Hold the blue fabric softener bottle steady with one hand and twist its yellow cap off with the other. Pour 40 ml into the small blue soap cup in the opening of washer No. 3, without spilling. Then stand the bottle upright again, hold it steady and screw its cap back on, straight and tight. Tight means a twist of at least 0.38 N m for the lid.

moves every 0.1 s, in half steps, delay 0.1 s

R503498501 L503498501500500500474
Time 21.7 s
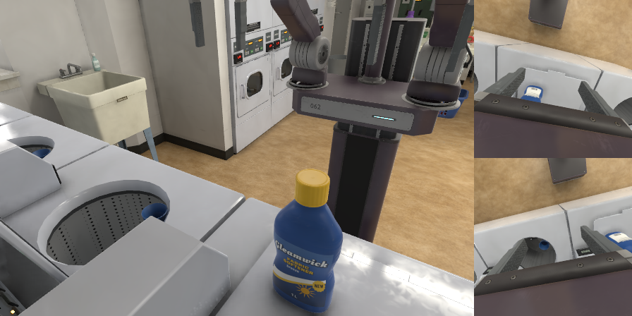C530 R490531437500600500582500443110e527497475 L574534382500600500582500443110e612490426

L488504491494498502500
L466514476486496507500
L443524459476492511500
L423530447467490514500
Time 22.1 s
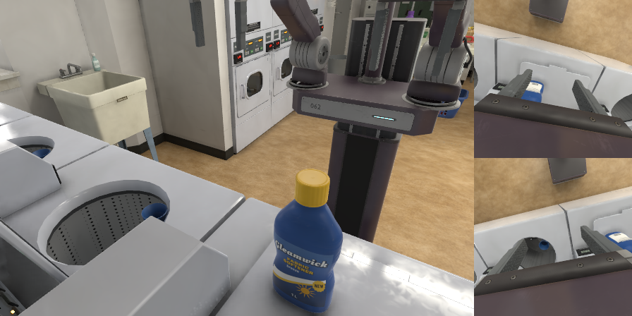C530 R490531436500600500582500443110e527497475 L565537376495599488584498446084e611490427

L411534437462488518500
L405536432461488521500
L404536431460488523500
L408534434460490523500
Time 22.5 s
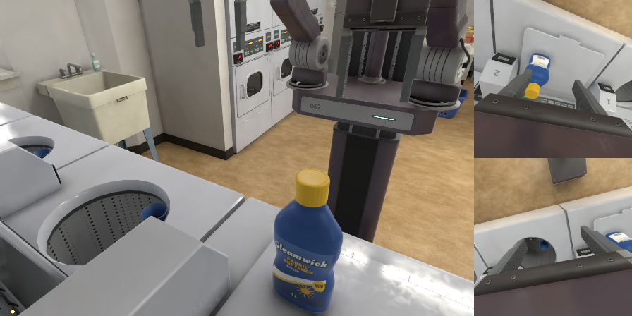C530 R490531436500600500582500443110e527497475 L546545361485591461589496455084e605492428

L419528440464492524500
L431524451470496522500
L446516462476498517500
L460512472481498513500
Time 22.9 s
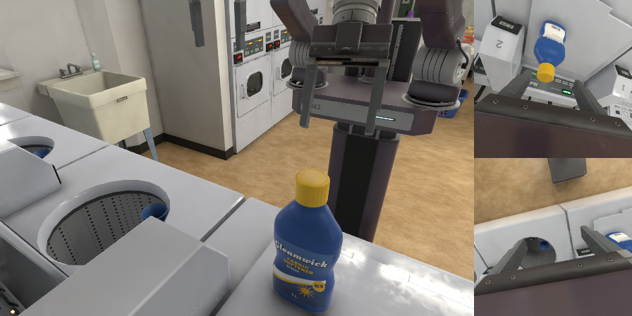C530 R489531436500600500582500443110e527497475 L533550352477581446591498459084e600495428

L477506483488500509500
hold
L500498500499500503500
hold
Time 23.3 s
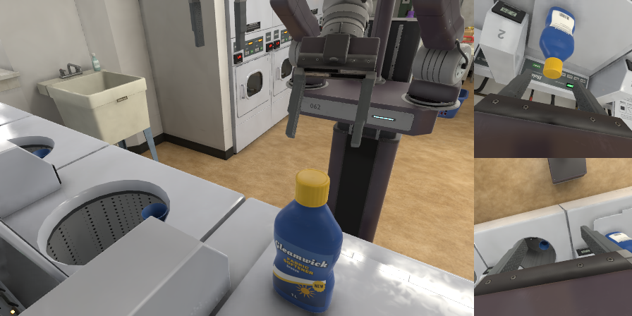C530 R490531436500600500582500443110e527497475 L530551350474577442591500459084e599496428

hold
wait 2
L504498501
L507496502
hold
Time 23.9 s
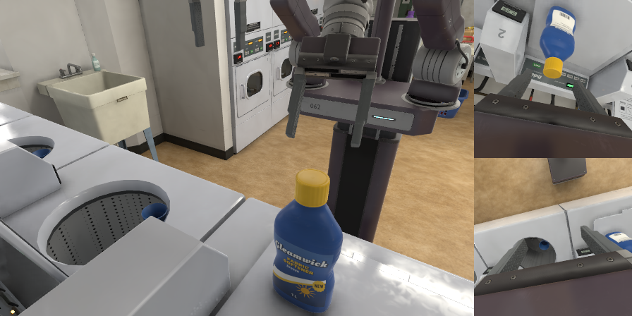C530 R490531436500600500582500443110e527497475 L530551350474577441591500459084e600496428

hold
hold
L496516489500500500492
L489534476
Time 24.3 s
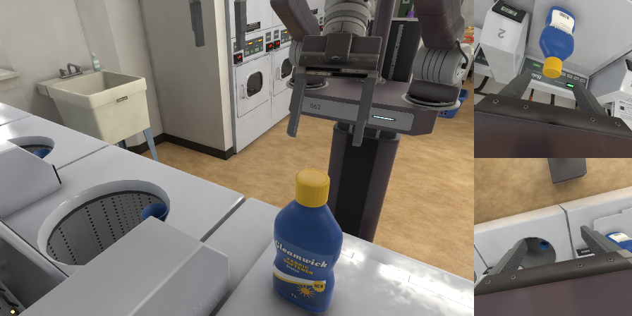C530 R490531437500600500582500443110e527497475 L530552349474577442591500459079e599497427

R503500501 L485550465
L483556459
L484552461
L488540468
